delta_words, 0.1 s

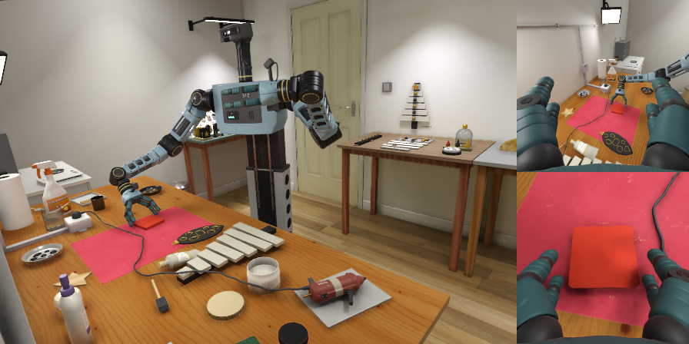R -530 537 1239, 56 72 -41, -59 1 -80, 105, tips 19 -61 131, 19 61 131, -19 61 131, -19 -61 131. L -69 55 946, -94 7 33, 34 3 94, 112, tips 19 66 131, 19 -66 131, -19 -66 131, -19 66 131. Base. Camera 568, -2 29 96, 100 7 0

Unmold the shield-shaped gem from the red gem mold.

R down 3 tipaway 0 close 1i500500500r500500500 L right 0 B500500500
